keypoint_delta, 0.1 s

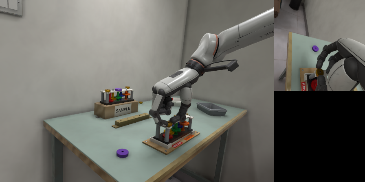R 115 191 506, -1 100 0, -97 -1 -24, 3, tips 15 49 154, 33 85 157, 9 63 102, -14 58 91, -30 57 82. Base. Camera 1065, 1 17 99, 100 -7 0

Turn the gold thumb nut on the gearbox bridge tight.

R500500500496501499505501501t509502499i493497498m500500500r500500500l500500500 B500500500
